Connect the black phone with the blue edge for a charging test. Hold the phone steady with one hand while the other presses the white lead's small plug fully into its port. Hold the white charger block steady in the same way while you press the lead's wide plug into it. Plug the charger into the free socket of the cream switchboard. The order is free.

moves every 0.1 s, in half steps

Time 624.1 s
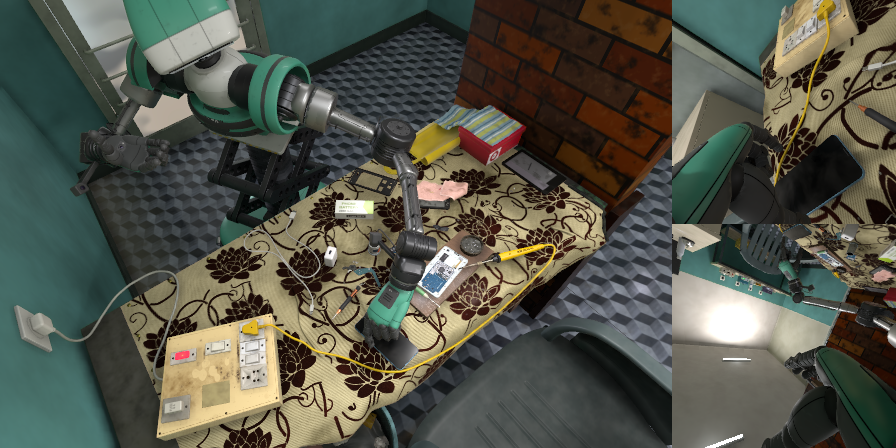C554 R391630392542420456585551489096t515488623i521606624m504606625r487607622l472604602e314703475 L513720334513598484573502568056t515501624i515405625m506456574r490460566l479461560e524679439

L502536496502500501500
L501538498
L501532498
L502526501
L500518500
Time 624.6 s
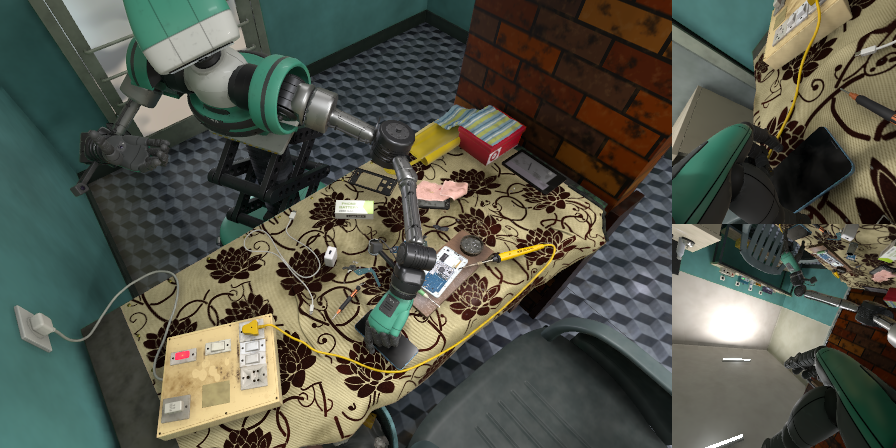C554 R391630392542420456585551489096t515488623i521606624m504606625r487607622l472604602e314703475 L513727333512598485573501568056t515501624i515405625m506456574r490460566l479461560e524680438

L500514500
L500508500
hold
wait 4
L500500500
L500502500
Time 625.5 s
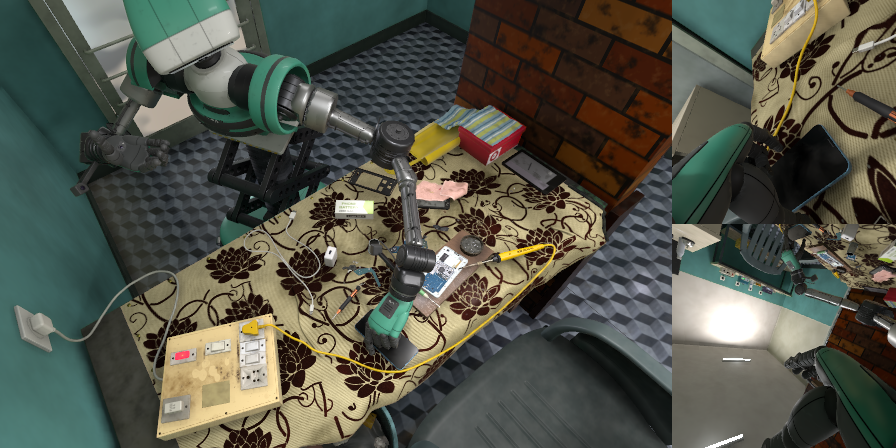C554 R391630392542420456585551489096t515488623i521606624m504606625r487607622l472604602e314703475 L513730333512598485573502568056t515501624i515405625m506456574r490460566l479461560e523680438

L500502500
L500502500
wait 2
Lt500493500i500507500
Lt500487500i500512500
L502502501500500500500t500494501i500504501r500500499
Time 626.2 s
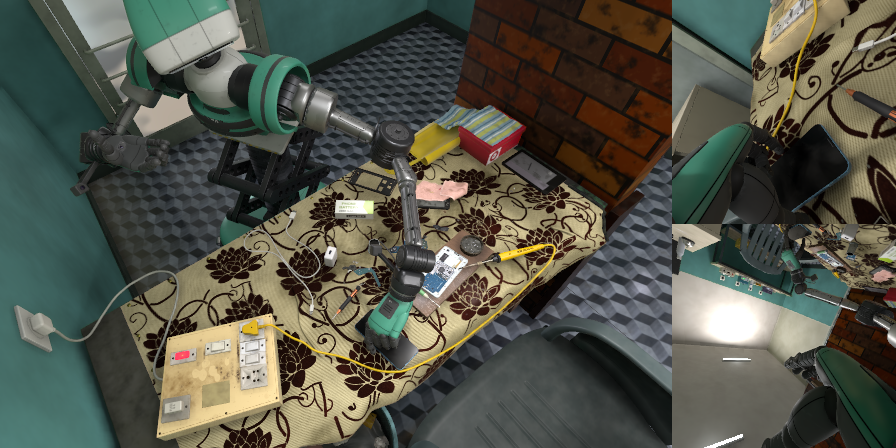C554 R391630392542420456585551489096t515488623i521606624m504606625r487607622l472604602e314703475 L513730333513598485573501568049t514498624i515411625m506456574r490460566l479461560e523680438

Lt501489500i500508500m500500498r500500498l500500498
L500504500t501485500i500512500m500500497r500500497l501500497
Lt501485499i500513499m500500497r500500497
Lt502484499i501512499m500500497r500500497l501499497
Li501512499m500500497r500500497
Lm500500497r500500497l500500498
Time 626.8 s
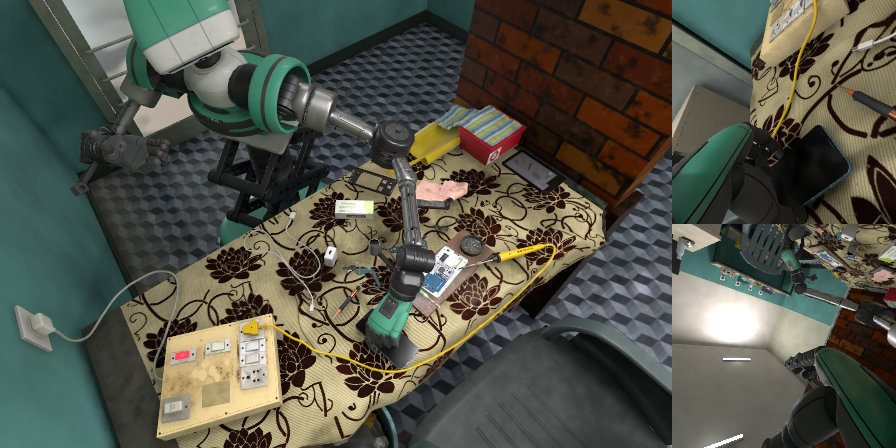C554 R391630393542420456585551489096t515488623i521606624m504606625r487607622l472604602e314703475 L513730333513598485573501568043t514493624i515415625m506456570r490460562l479460556e523680438

Lm500500497r500500497l500500498
hold
L492504494m500500497r500499497l500499498
L478504482
L467502472500502500500m500500497l500499498
L465502471
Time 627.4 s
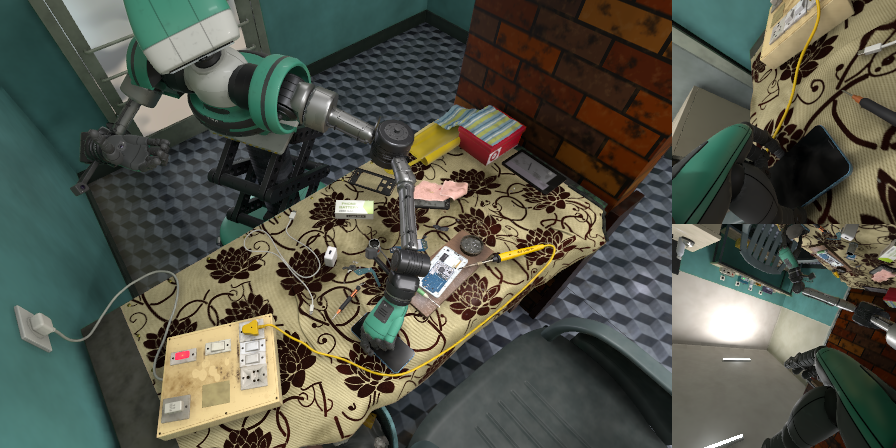C554 R392630393542420456585551488096t515488623i521606624m504606625r487607622l472604602e314703475 L510730330513598485573500568043t514494624i515416625m506456565r490459557l479459552e523676434

L464502473m500499498r499499499l500499499
L464502478
L462502477e488490476
L454504477499502502500t501484500r500498499
L441502475
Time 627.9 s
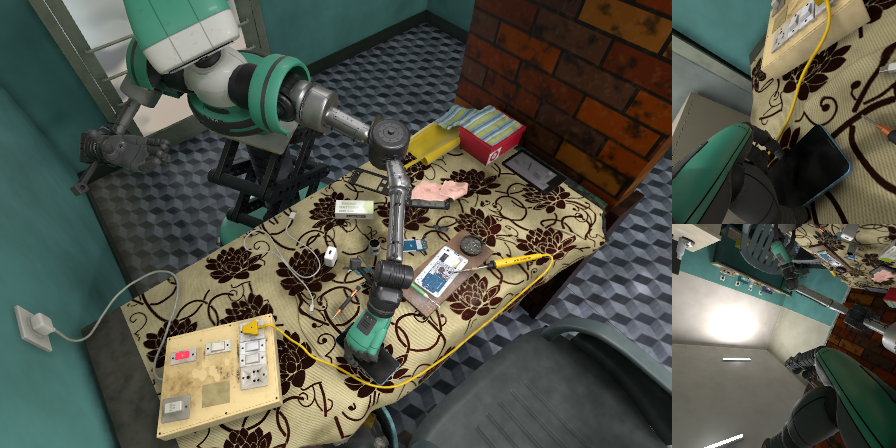C554 R392630393542420456585551488096t515488623i521606624m504606625r487607622l472604602e314703476 L500730324513598485574500568044t514494624i515416625m506455563r490458556l478458551e520672428

L432502479500504500500
L424502486
L422502499
L424502513499504502500
L428502524
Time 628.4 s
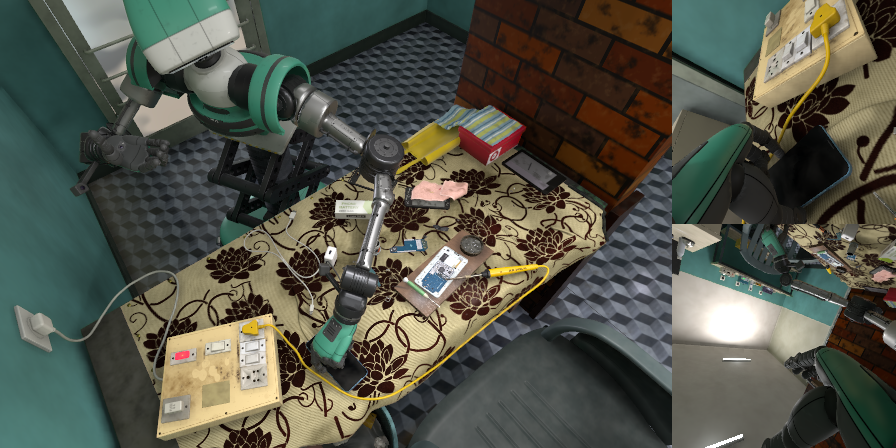C554 R391630392542420456585551488096t515488623i521606624m504606625r487607622l472604602e314703476 L482730323513598485575500566043t513493624i515416625m506455563r490457556l478458551e516679425

L433502531
L444502535500502500500
L456502534
L468502529
L479502521
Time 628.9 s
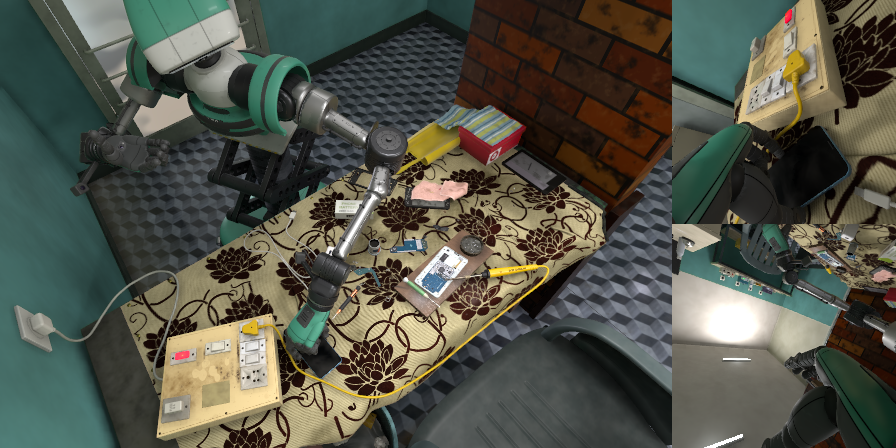C554 R392630392542420456585551489096t515488623i521606624m504606625r487607622l472604602e314703476 L469730331513598485576500565043t512493624i514415625m506455563r490457556l478458551e519674427

L489502513
L496502504
hold
hold
Lt503485499
L500502500500500500500t503491500i501507500m500501503r500501502l500500501
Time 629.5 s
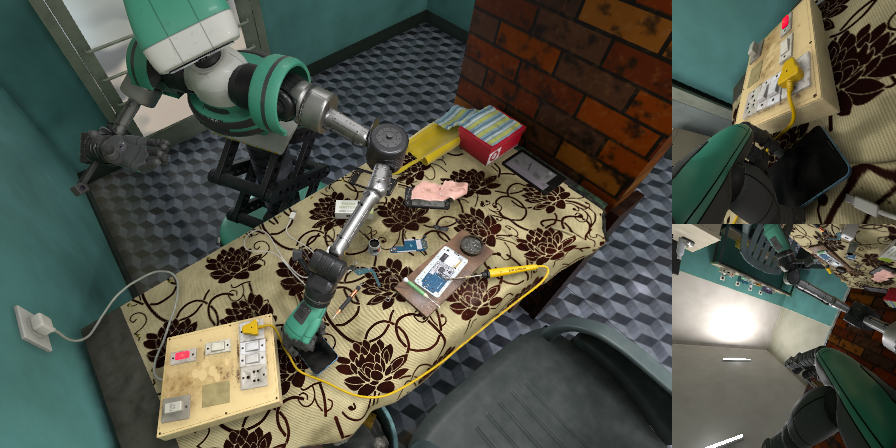C554 R392630392542420456585551489096t515488623i521606624m504606625r487607622l472604602e314703476 L468730332513598485576500565043t512493624i515415625m506455563r490457556l478458551e519673427

L500500500t503501501i501497501m500502507r500502506l501501503
L500496500t502507500i500492500m500501507r500504507l501502505
L500484500t502508500i500491500m500500506r500502507l501502507
L500470500i500492499m500499506
L502454501t501502500i501495500m500500504r500499503l500501503
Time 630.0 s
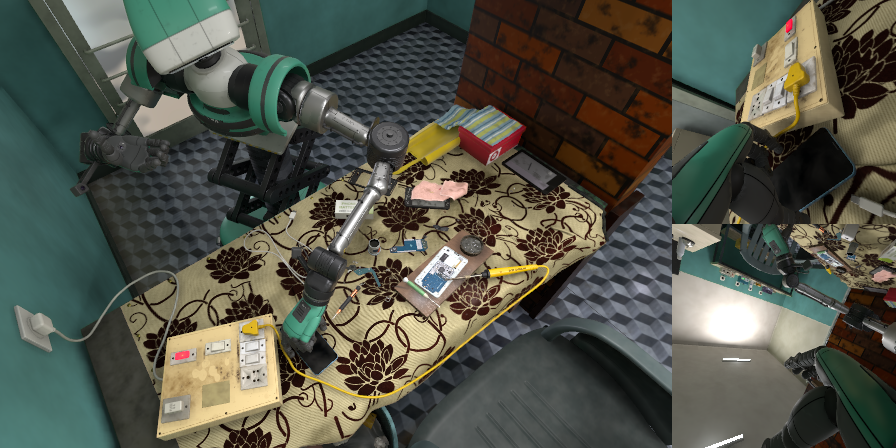C554 R392630392542420456585551489096t515488623i521606624m504606625r487607622l472604602e314703476 L468726332513598485576500565055t515501625i515406625m506456573r490460565l479461559e519672427

L502450501i501497500
L500466500
hold
hold
hold
Li500502500
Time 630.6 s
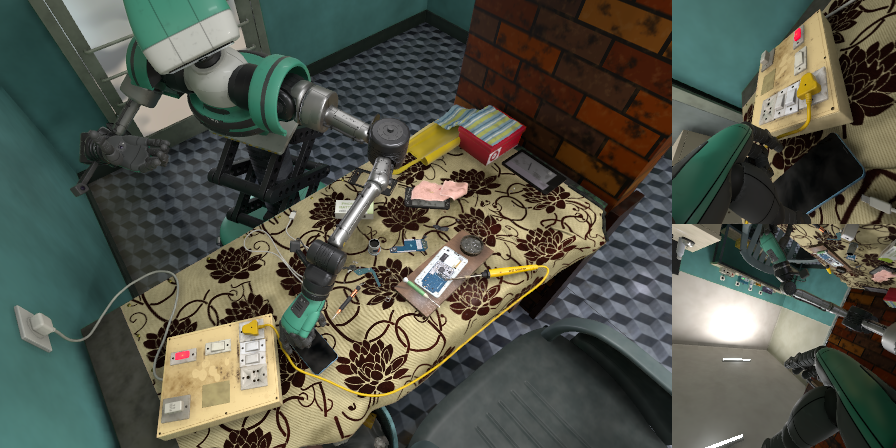C554 R392630392542420456585551489096t515488623i521606624m504606625r487607622l472604602e314703476 L468721332513598485576500565055t515501625i515404626m506457574r490460566l479461559e520669427

Lt500501500i499500500
Lt500505500i500495500
Lt499509499i500490499
Lt500510499i501490498
hold
hold
